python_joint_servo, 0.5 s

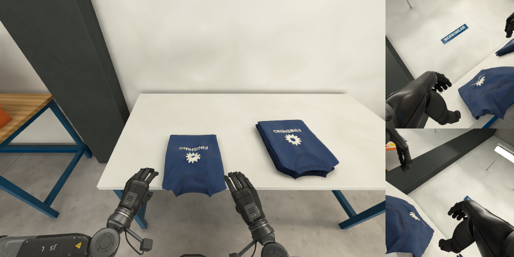R joints -7 50 -54 121 -92 -45 105, 350 -140 127, 85 16 -51, 44 34 83, 63, tips 15 8 124, 21 85 126, 4 85 125, -12 86 121, -28 88 109. L joints 32 59 -94 127 -62 -63 110, 363 150 121, 69 -21 -69, -66 20 -72, 63, tips 15 -8 124, 21 -85 126, 4 -86 125, -13 -86 121, -28 -88 110. Torso joints 381. Base. Head 0 43. Camera 72 0 678, 73 0 -68, 0 -100 0
right.servo_j([-0.120, 0.875, -0.935, 2.108, -1.614, -0.792, 1.835])
right.gripper.move(0.063)
right.move_thumb(0.015, 0.008, 0.124)
right.move_index(0.021, 0.085, 0.126)
right.move_middle(0.004, 0.085, 0.125)
right.move_ring(-0.012, 0.086, 0.121)
right.move_little(-0.028, 0.088, 0.109)
left.servo_j([0.567, 1.038, -1.644, 2.209, -1.079, -1.099, 1.921])
left.gripper.move(0.063)
left.move_thumb(0.015, -0.008, 0.124)
left.move_index(0.021, -0.085, 0.126)
left.move_middle(0.004, -0.086, 0.125)
left.move_ring(-0.013, -0.086, 0.121)
left.move_little(-0.028, -0.088, 0.110)
torso.move(0.381)
base.move(0.000, 0.000, 0.000)
head.move(-0.001, 0.753)

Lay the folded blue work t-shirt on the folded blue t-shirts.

right.servo_j([-0.145, 0.853, -0.929, 2.104, -1.586, -0.824, 2.004])
right.move_index(0.021, 0.086, 0.126)
right.move_middle(0.004, 0.086, 0.125)
left.servo_j([0.567, 1.038, -1.644, 2.207, -1.080, -1.098, 1.923])
left.move_little(-0.028, -0.087, 0.110)
